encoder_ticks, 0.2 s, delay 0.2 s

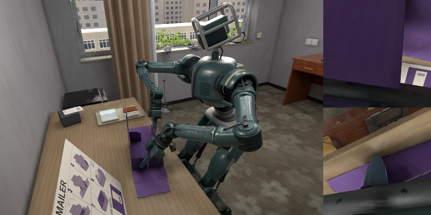R joints 93 37 -111 125 63 -56 106, 381 -50 824, 25 31 -92, 11 93 34, 0. L joints 77 54 -96 112 37 -54 66, 540 193 831, 66 -14 -74, 20 98 0, 1. Torso joints 324. Base. Camera 719 863 1437, -35 -83 -43, -91 41 -4
3104,2467,787,3475,2768,1413,3253,0,2919,2659,957,3328,2467,1434,2801,1,324,0,0,2048

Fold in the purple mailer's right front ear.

3087,2381,837,3239,3021,1433,3033,0,2905,2655,952,3311,2453,1451,2804,0,323,0,0,2048
